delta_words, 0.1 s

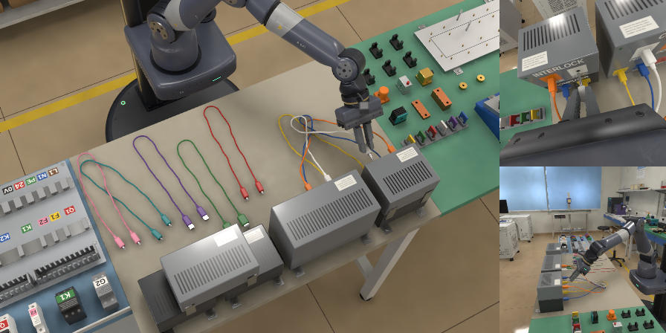R 332 1375 813, 28 76 -58, -89 -1 -45, 13. Base. Camera 1503, 2 88 48, 100 -2 0

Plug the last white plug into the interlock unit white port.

R right 2 near 4 close 13 B500500500
